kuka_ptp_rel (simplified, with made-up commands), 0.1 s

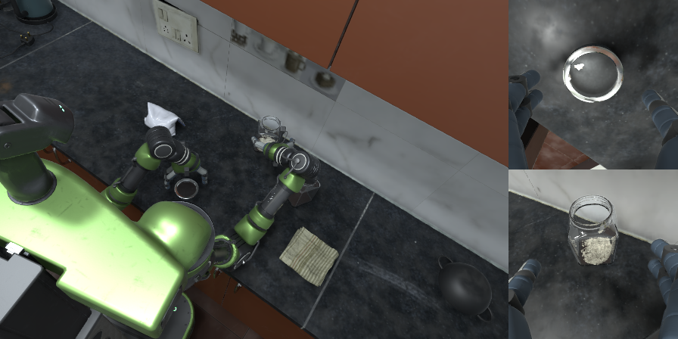R joints 23 26 109 -110 108 -114, 659 -274 1013, 76 28 -58, 35 -94 0, 119, tips 0 -67 146, 12 69 147, -12 69 147. L joints -35 14 127 15 -103 165, 425 -57 916, 0 0 -100, 52 -85 0, 110, tips 0 63 146, 12 -64 147, -12 -63 147. Torso joints 511. Camera -123 -361 1942, 56 9 -82, 37 -92 15

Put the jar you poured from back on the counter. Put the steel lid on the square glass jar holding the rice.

R: PTP_REL {A1 -1.09, A2 0.26, A3 -2.59, A4 -1.67, A5 -1.33, A6 -1.49}
R: GRIP(113.4)
R: SET_thumb({thumb_x 0.0, thumb_y -1.5, thumb_z -0.6})
R: SET_index({index_x 0.0, index_y 1.7, index_z -0.1})
R: SET_middle({middle_x 0.0, middle_y 1.7, middle_z -0.1})
L: PTP_REL {A1 0.01, A2 -0.83, A3 -0.51, A4 -0.05, A5 1.29, A6 -0.37}
L: GRIP(102.7)
